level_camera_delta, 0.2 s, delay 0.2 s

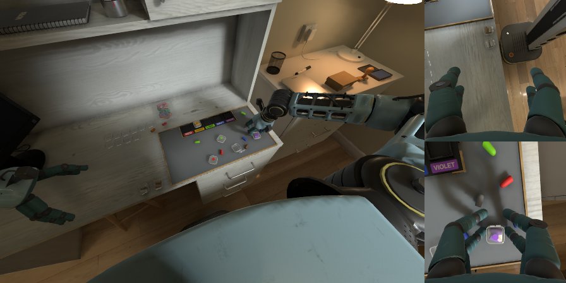R 204 532 413, -7 96 26, 97 1 24, 23, tips 19 -20 131, 19 20 131, -19 23 132, -19 -23 132. L -382 399 93, 41 91 9, 21 1 -98, 112, tips 19 66 131, 19 -66 131, -19 -66 131, -19 66 131. Base. Head -22 57. Camera 563, 0 84 54, 100 0 0

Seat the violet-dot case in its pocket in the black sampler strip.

R486464508499469500505t500497500i500503500m500492497r500508497 L500500500500500500500 B500500500
